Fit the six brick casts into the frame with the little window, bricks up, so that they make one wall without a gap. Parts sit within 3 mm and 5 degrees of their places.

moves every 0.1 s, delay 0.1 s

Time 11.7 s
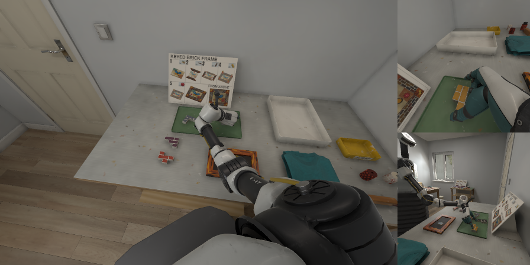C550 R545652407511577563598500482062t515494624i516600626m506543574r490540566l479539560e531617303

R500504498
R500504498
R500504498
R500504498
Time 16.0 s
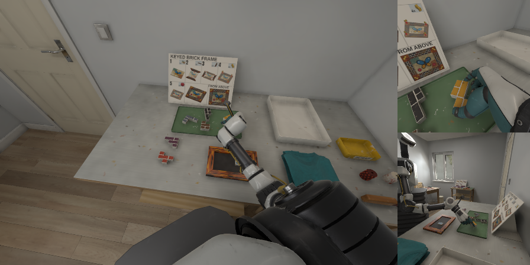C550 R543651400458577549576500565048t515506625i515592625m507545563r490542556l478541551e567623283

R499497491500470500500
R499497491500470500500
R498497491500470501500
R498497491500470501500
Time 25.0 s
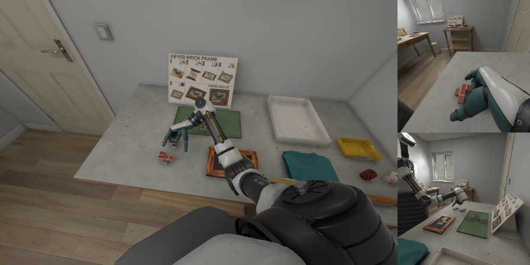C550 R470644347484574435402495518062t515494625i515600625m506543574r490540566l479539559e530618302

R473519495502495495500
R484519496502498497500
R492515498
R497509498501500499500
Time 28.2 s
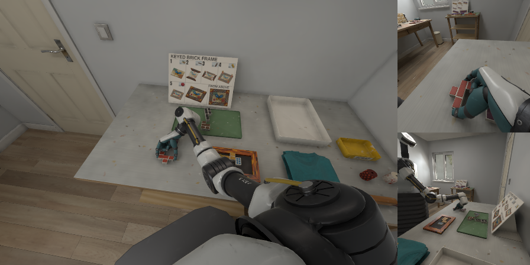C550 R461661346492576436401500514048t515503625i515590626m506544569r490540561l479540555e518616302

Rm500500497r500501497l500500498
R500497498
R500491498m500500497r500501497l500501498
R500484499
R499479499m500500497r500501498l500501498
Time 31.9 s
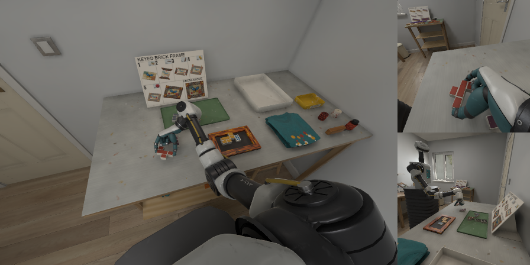C550 R463648346485576437403500522049t515503625i515590625m506545562r490542556l478542551e523619299

R524480506501526504500
R528481508502529505500
R528482508503529506500
R527484508504529507500
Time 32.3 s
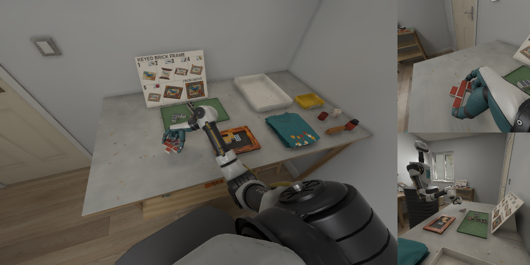C550 R472641350459576451418493557049t515503625i515590625m506545562r490542556l478542551e544625290

R526485508505530507500
R525487507506529507500
R523487507506529507500
R524488507507529506500
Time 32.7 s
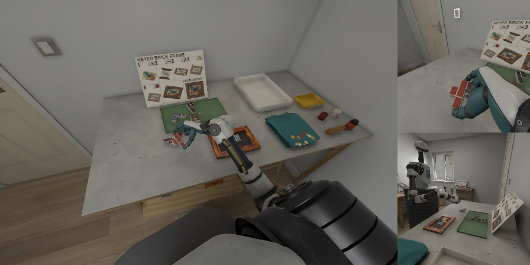C550 R482636355436574478449481584049t515503625i515590625m506545562r490542556l478542551e563626277

R524488507507530505500
R524489506507530504500
R524490506507530503500
R526492506506530502500
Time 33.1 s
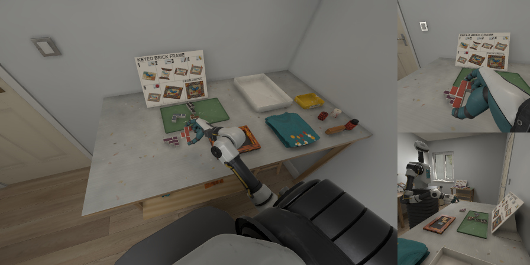C550 R492631359430570514488470595049t515503625i515590625m506545562r490542556l478542551e565629261

R528494507505531501500
R531498506503531500500
R534501506500532500500
R538506505496532500500
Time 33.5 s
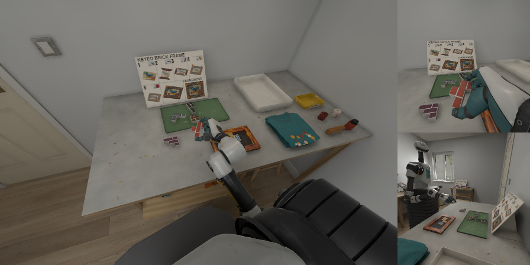C550 R505629363441568544528466590049t515503625i515590625m506545562r490542556l478542551e557631250

R542509505493531500500
R547514503489529502500
R551518502487528505500
R552522501486527507500
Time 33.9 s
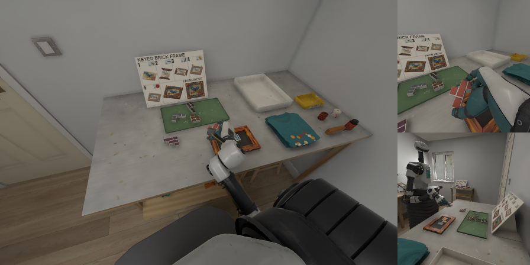C550 R524634364458572555562479575049t515503625i515590625m506545562r490542556l478542551e562630250

R551523500487527508500
R547523500490526508500
R540523500493525507500
R531522500495523505500
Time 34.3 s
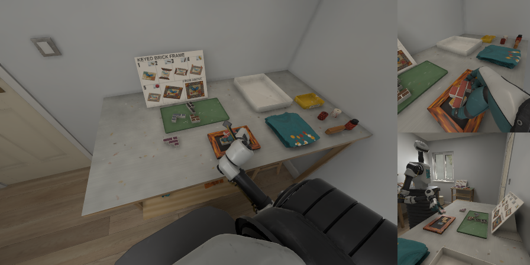C550 R543644365469575558586497551049t515503625i515590625m506545562r490542556l478542551e574625255

R521521500497520503500
R511517501499515501500
R504513500499511500500
R501507500
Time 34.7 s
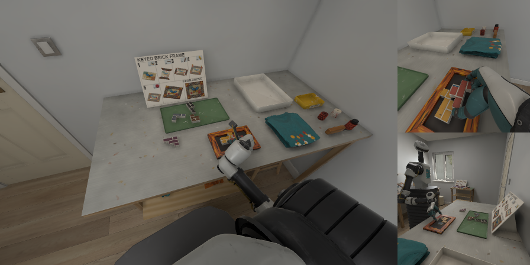C550 R550651365480576562595501530049t515503625i515590625m506545562r490542556l478542551e569627256

R500502500500502500500
hold
hold
hold
R498499499500500499500
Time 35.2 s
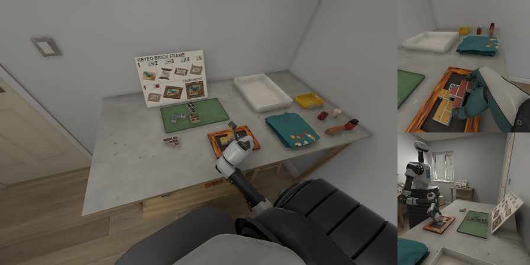C550 R550652365481576562596501528049t515503625i515590625m506545562r490542556l478542551e568627256

R498499499500501499500
R498501499
R499502500
R499503500
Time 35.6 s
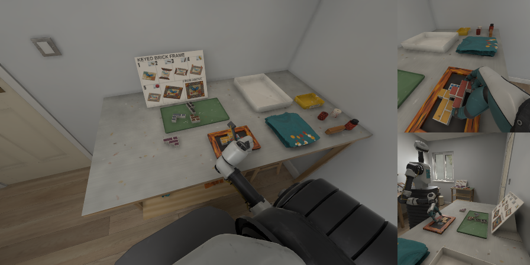C550 R550653365482576562596500528049t515503625i515590625m506545562r490542556l478542551e567628256

R499503500
R499503500
R499502500
R499501501
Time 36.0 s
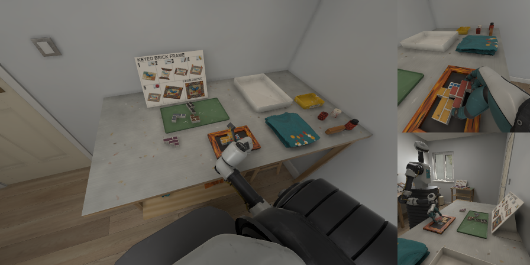C550 R550654365482576562596500528049t515503625i515590625m506545562r490542556l478542551e566628255

R498500501
R498501501
R498502500
R499504500
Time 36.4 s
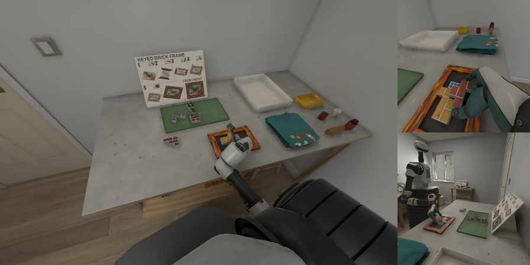C550 R550655365482576562596500528049t515503625i515590625m506545562r490542556l478542551e566628255

R499504500
R500504500
R500504500
R500504499t499521499r499501500
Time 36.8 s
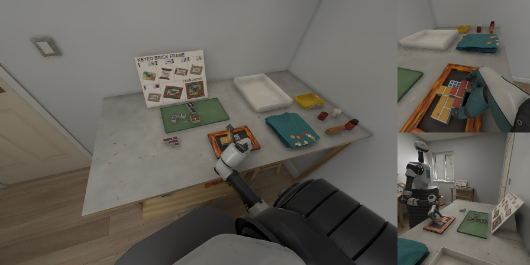C550 R550657366482576562596500528049t515503625i515590625m506545562r490542556l478542551e565629255

hold
hold
hold
Rt501510500i501490500
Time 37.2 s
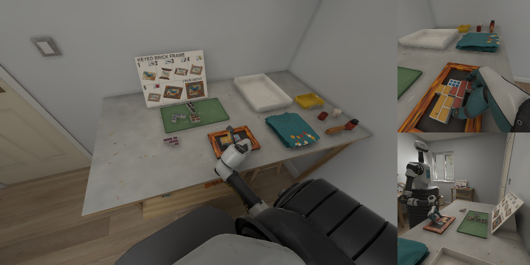C550 R550659365482576562596500528049t514503625i515590625m506545562r490543556l478542551e565629255

Rt501500500i500500501
Rt500498500i500502500
Rt500496500i500504500
R499498500t500496500
Rt500498500i500503500m500500501
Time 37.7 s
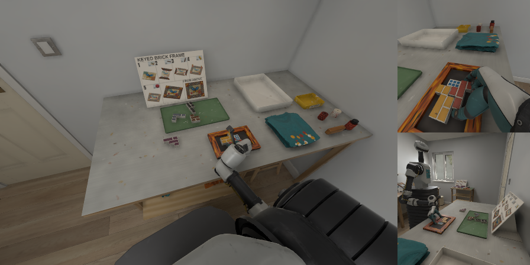C550 R550659365482576562596500528054t514499624i515593626m506545562r490543556l478542551e565629255

Rt500499500i500502500m500499505r500500503l500499501
Rm500498507r500498506l501498505
Ri500501500m500498508r501496505l500498504
Rm500500506r500498505l501498506
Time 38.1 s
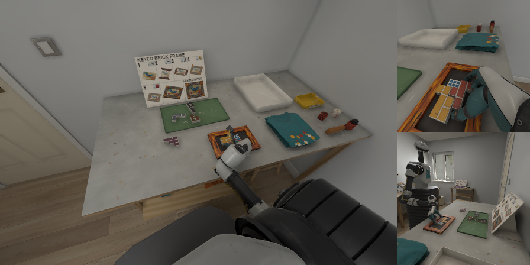C550 R550658365482576562596500528056t514498624i515596626m506543569r490541561l478540554e565629255

Rm500501504r500501503
Rm500501503r500501503l501500504
R499496500r500500502
R499490500l500500501
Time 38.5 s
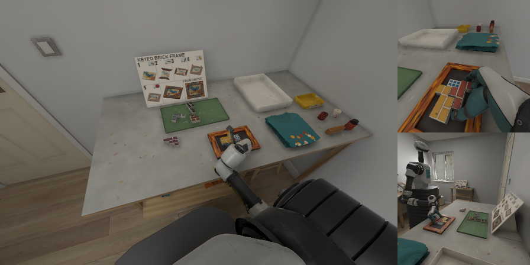C550 R550658365482576562596500528057t514498624i515596626m506543574r490541565l479539559e565629255

R499483500r500499501
R499480500
R499480500r500500501
R499483500
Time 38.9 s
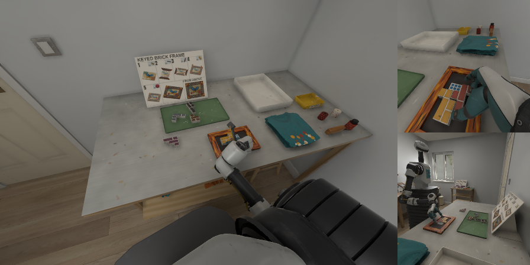C550 R550651366482576562596500528057t514498624i515596626m506543574r490540566l478539559e567628257

R499489500
hold
R499498499
hold
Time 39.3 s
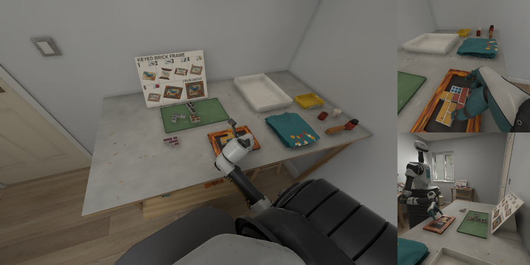C550 R550649365482576562596500528057t514498624i515596626m506543574r490540566l478539559e568628257

hold
R493492504499497499500t500505500i500496500
R485485510499494498500
R474481518500492496500i500496500
R465482523500491495500t500502500
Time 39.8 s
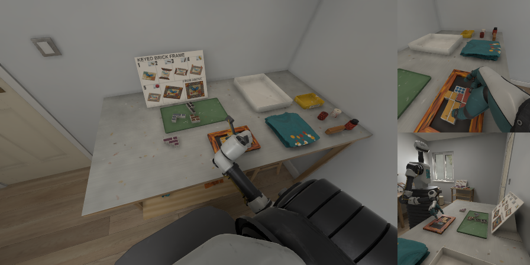C550 R544645369480577560594498534050t515502624i515592626m506543574r490540566l478539559e562629261

R458482527501491492500t501509501i501491501m500500498r500500498l501500499
R456483529503492491500t500503500i500497500m500500499r500500499l501500500
R456484529504493490500t500509500i500492500m500500498r500500498l500500499
R456484529505493489500t500496499i500504499m500500501r500500501l500500501
